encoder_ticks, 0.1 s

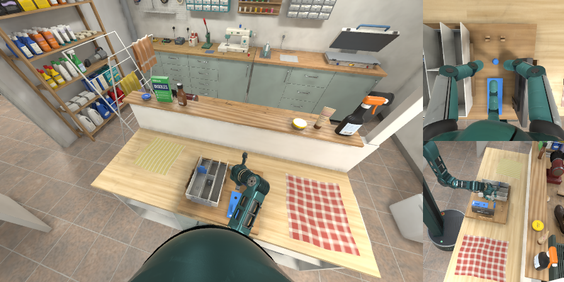R joints 33 6 106 45 -78 101, 496 -158 145, 40 -13 -91, -69 -69 -21, 44, tips 0 -30 152, 26 15 153, -26 15 152. Torso joints 836. Base. Camera 108 -3 869, 66 -2 -75, -3 -100 0
2420,2118,3251,2564,1157,3196,44,0,-30,152,26,15,153,-26,15,152,836,0,0,2048

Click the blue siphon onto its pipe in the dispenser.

2425,2117,3252,2565,1154,3192,44,0,-30,152,26,15,153,-26,15,152,836,0,0,2048
